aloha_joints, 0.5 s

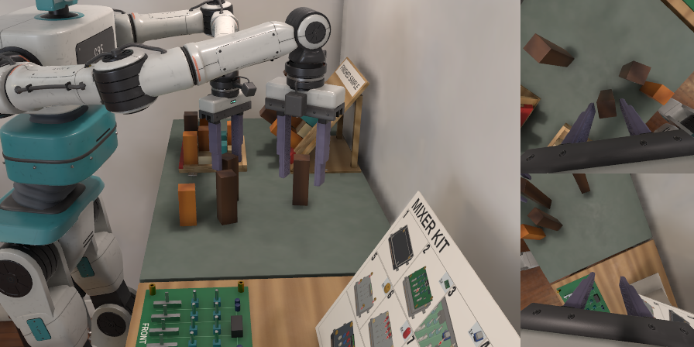R joints 100 24 -85 50 -89 103 -42, 606 -234 229, 0 0 -100, 93 -36 0, 58. L joints 96 28 -96 108 -86 85 47, 408 77 109, 1 -1 -100, -53 -85 0, 58. Torso joints 391. Camera 663 -1207 675, -12 90 -42, 99 14 1
[1.670, 0.487, -1.675, 1.880, -1.509, 1.482, 0.826, 0.45, 1.751, 0.415, -1.484, 0.872, -1.545, 1.799, -0.730, 0.45, 0.391]

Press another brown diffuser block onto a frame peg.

[1.671, 0.491, -1.674, 1.881, -1.508, 1.483, 0.831, 0.21, 1.751, 0.415, -1.484, 0.872, -1.545, 1.799, -0.730, 0.45, 0.391]
